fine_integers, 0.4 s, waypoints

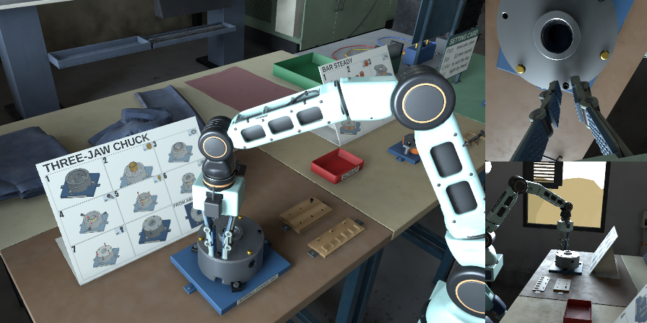R 511 175 127, -1 1 -100, -92 -40 0, 18. Camera 69 690 805, 50 -67 -55, -79 -61 3
51066,17475,12721,-26274,17158,149,1804

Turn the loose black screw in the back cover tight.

51101,17485,12736,-29800,9759,149,8
